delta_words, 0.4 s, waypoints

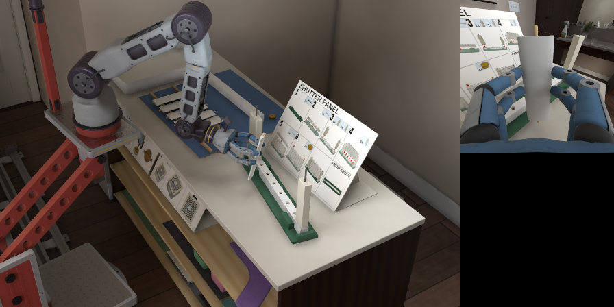R 81 1232 1714, 91 20 -37, -36 -10 -93, 45, tips 19 -30 146, 18 30 146, -18 30 146, -18 -30 146. Base. Camera 1404, 0 58 81, 100 0 0

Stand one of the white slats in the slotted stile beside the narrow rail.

R right 71 up 3 near 141 tipaway 1 ccw 2 tipright 12 close 15t500507499i500491498m500490498r500510498 B500500500
